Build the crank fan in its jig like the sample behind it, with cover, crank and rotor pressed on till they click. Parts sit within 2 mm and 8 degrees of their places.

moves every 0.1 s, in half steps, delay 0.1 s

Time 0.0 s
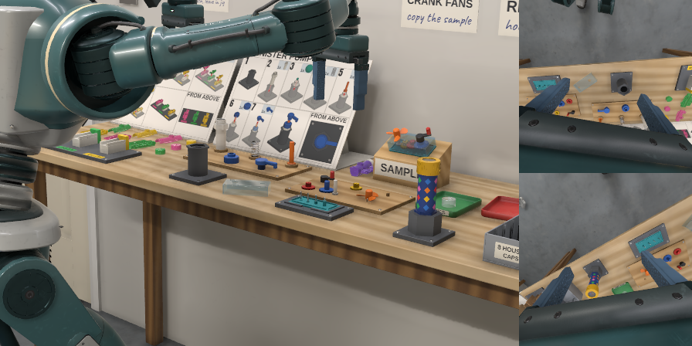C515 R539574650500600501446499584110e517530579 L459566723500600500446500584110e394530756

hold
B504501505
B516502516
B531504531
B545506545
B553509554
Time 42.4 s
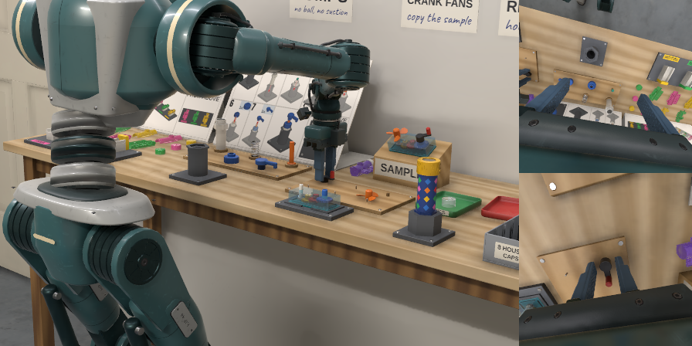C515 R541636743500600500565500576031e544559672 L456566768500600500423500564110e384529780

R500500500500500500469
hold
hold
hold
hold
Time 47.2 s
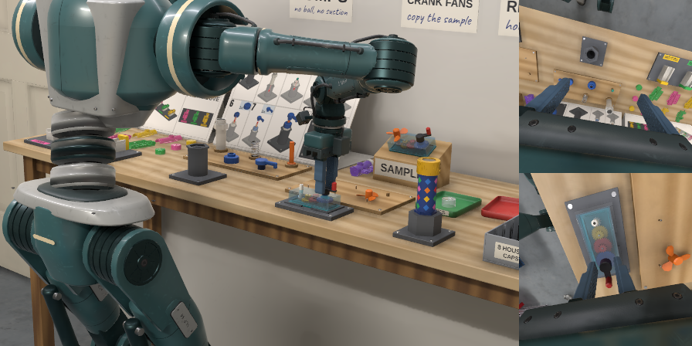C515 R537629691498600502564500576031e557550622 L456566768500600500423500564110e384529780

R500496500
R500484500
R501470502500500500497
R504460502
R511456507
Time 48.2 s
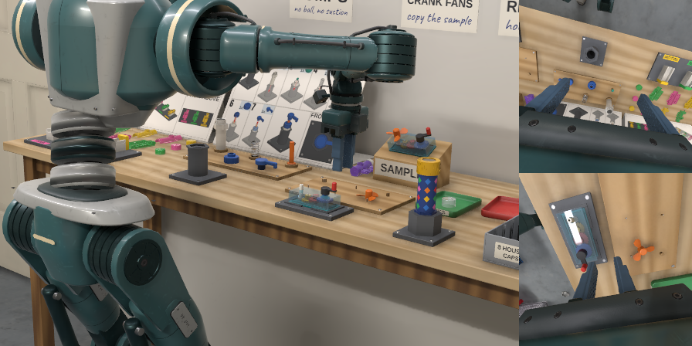C515 R551618701498600501565500576028e558547630 L456566768500600500423500564110e384529780

R565528550499500498500
R542534532499500498500
R520532515
R505520503500498497500
hold
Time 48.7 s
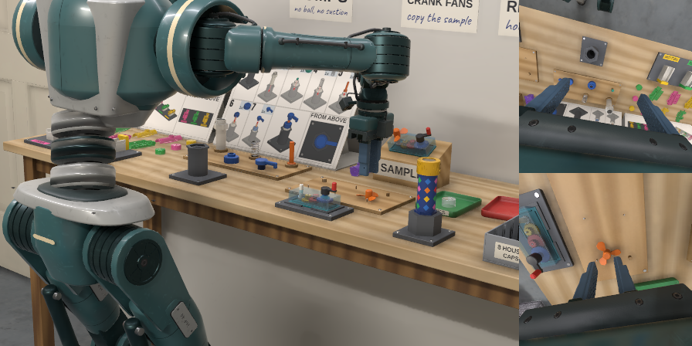C515 R563625710499600499564501577028e557550639 L456566768500600500423500564110e384529780

hold
R500500500
R500502500
R502514499
R502526499
R502536499
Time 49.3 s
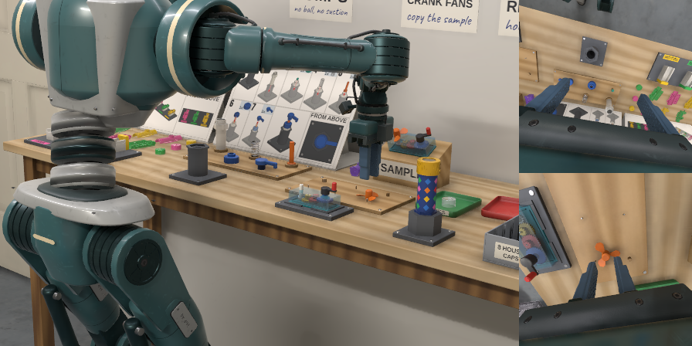C515 R563627710500600500564500577028e557551639 L456566768500600500423500564110e384529780

R502538499
R502532499
R500522500
R500510500
hold
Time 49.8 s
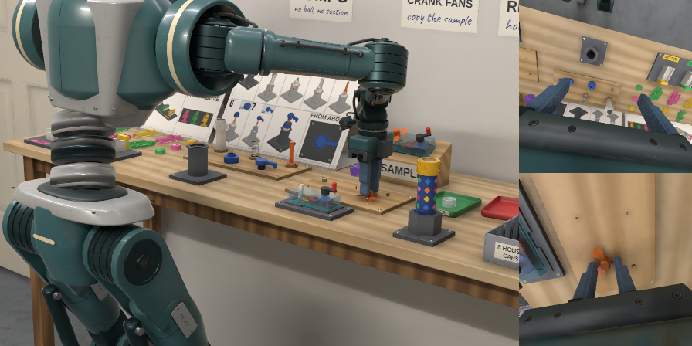C515 R564635710500600500564500577028e556554640 L456566768500600500423500564110e384529780

hold
R500500500500500500472
hold
hold
hold
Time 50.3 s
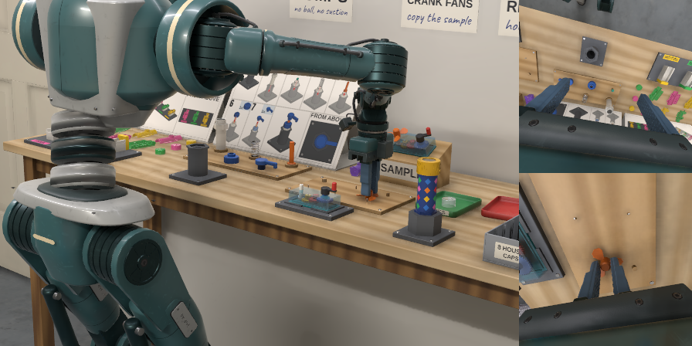C515 R564635710500600500564500577015e556554640 L456566768500600500423500564110e384529780

hold
hold
R500492500
R500476500
R493456498502490499500
R479440494500476500500
